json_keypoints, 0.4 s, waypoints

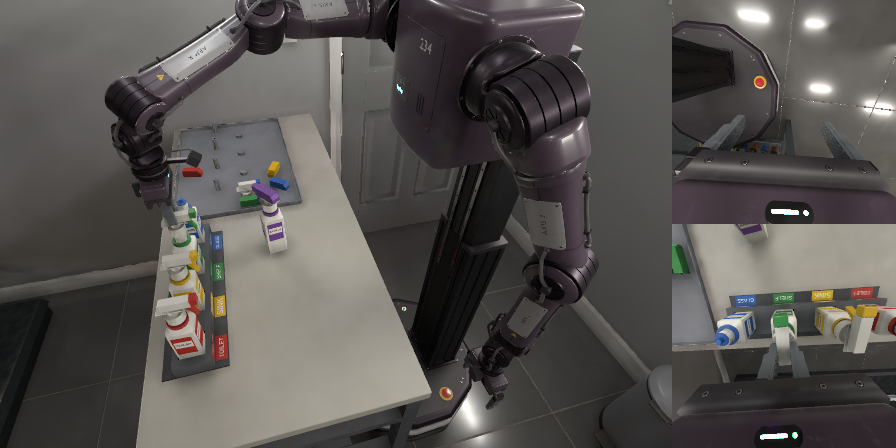R 639 -95 1067, 0 -1 -100, 0 100 -1, 16. L -59 281 568, -1 0 -100, 0 100 0, 110. Base. Camera 453 595 1625, -20 -70 -69, -96 28 0
{"right": {"points": [638.1, -93.7, 1186.5, 638.6, -112.6, 1066.7, 638.6, -77.0, 1066.4]}, "left": {"points": [-57.1, 281.3, 688.1, -58.6, 345.9, 567.8, -58.7, 215.9, 568.3]}, "base": [0.0, 0.0, 0.000]}

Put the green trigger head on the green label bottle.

{"right": {"points": [638.3, -94.1, 1175.3, 638.9, -105.1, 1055.4, 639.0, -85.1, 1055.2]}, "left": {"points": [-57.2, 281.2, 688.1, -58.7, 345.8, 567.9, -58.8, 215.8, 568.3]}}
